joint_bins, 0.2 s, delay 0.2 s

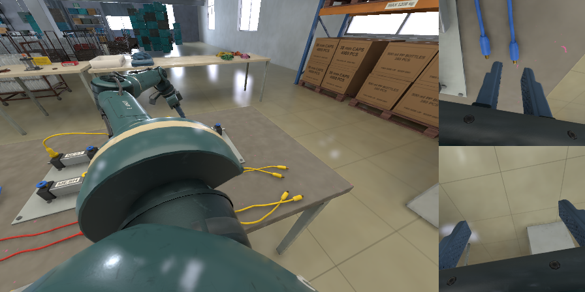R joints 114 93 -71 109 -82 112 -162, 335 -471 266, 34 0 -94, 0 100 0, 110. L joints 75 112 -88 49 121 -77 -69, 146 797 62, 35 -1 -94, 4 100 0, 25. Torso joints 259. Base. Head 68 39. Camera 62 79 418, 29 72 -63, 93 -38 0

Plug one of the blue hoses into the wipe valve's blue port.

128 128 128 128 128 128 128 255 151 137 111 132 143 139 119 58 128 128 128 128 128 128
